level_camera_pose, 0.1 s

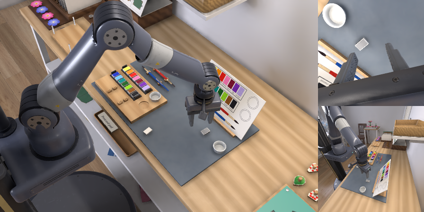R 134 967 747, 0 100 1, -98 0 -17, 56. Base. Camera 1056, -1 76 65, 100 1 0
R533742437500600501402500483056 B500500500

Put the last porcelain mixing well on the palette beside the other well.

R544744426501600500400501494056
